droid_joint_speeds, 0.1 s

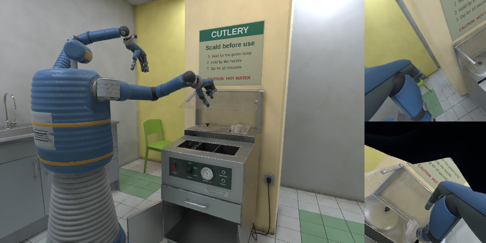R joints 85 -7 -105 121 -17 108 90, 619 -682 1078, 55 -20 -81, 83 0 56, 45, tips 26 27 198, 26 124 200, 11 70 120, -19 64 106. L joints 148 12 74 82 112 82 -114, 597 -43 1333, 0 0 -100, -100 0 0, 154, tips 26 17 196, 37 -167 198, 7 -168 200, -22 -169 194. Torso joints 297. Camera -804 -1235 1147, 87 48 -15, 48 -88 0

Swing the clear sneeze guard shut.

[0.10, 0.05, -0.13, 0.02, -0.13, 0.12, 0.04, 0.71, 0.000, 0.000, 0.000, 0.000, 0.000, 0.000, 0.000, 0.000, 0.000, 0.000, 0.000, 0.000, 0.01, -0.01, 0.01, -0.06, 0.01, 0.03, -0.04, 0.00, 0.000, 0.000, 0.000, 0.000, 0.000, 0.000, 0.000, 0.000, 0.000, 0.000, 0.000, 0.000, -0.022]
